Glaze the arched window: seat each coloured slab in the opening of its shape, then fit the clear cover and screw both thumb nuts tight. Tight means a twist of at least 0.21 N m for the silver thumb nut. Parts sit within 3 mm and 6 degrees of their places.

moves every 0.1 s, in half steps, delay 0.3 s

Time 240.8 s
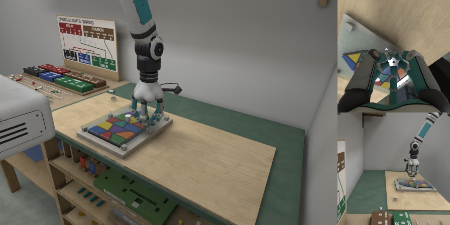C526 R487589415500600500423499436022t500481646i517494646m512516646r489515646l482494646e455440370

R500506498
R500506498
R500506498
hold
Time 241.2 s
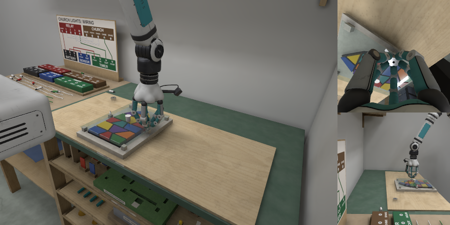C526 R487590415500600500423499436022t500481646i517494646m512515646r489515646l482494646e455441371

R500502498i491501495m492491494
hold
hold
R500498498500530500500
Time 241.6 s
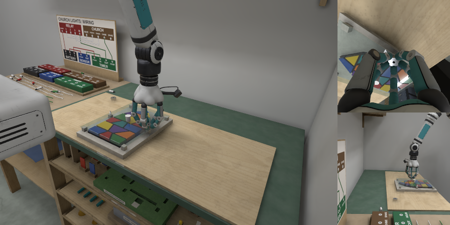C526 R487592415500600500423499436022t500481646i517494645m512516646r489516646l482494646e456442371

R500498498500562500500
R500500498500586500500
R500500498500600500500
R500498498500606500500
R502498498500606500500
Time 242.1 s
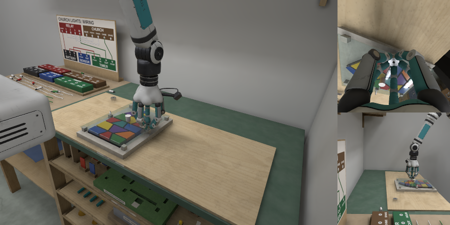C526 R487592415500600500407499462023t500481646i517494645m512516646r489516646l482494646e456442371

R502500498500606500500
R500500498500606500500
R500498498500608500500
R502500498500608500500
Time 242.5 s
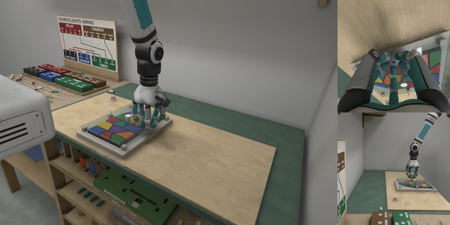C526 R487592415499600500408499538023t500481646i517494645m512516646r489516646l482495645e456442371

R502500498500606498500
R502498498500606498500
R502500498502608500500i491503496m491491494r504490495l509503496
R502500498502608500500
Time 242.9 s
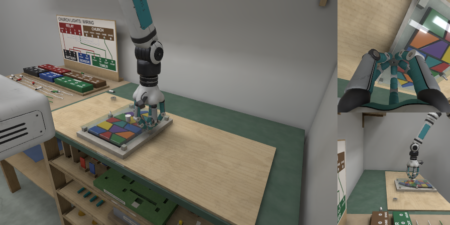C526 R487592415499600500454500589022t500481646i517494645m512516646r489516646l482495645e456442371

R502498498500606500500
R502500498500606500500
R502500498500608500500
R502500498502608500500
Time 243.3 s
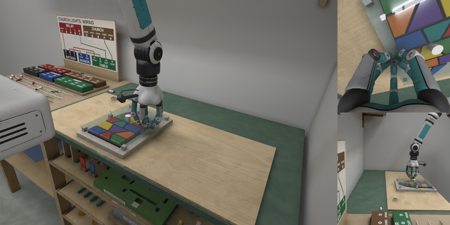C526 R487592415500600500540500591022t500481646i518494646m512516646r489515646l482494646e455442371

R502500498502606500500
R502500498500606500500
R502500498500608500500
R502500498500608500500
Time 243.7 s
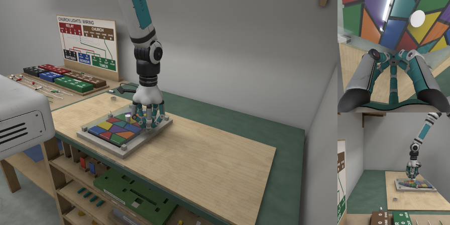C526 R487592415500600500594500535022t500481646i518494646m512515646r489515646l482494646e455442372

R502500498500606500500t501508496i492502496r505492496l509505495
R502500496500606500500
R502500496500608500500
R502500496500608498500
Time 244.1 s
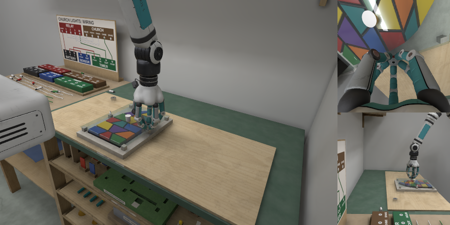C526 R487592415500600500594500467022t500481646i517494646m511515646r488515646l482493646e456442372

R500500496500606498500
R500500498500606500500
R502500498500600500500
R500500498500588500500
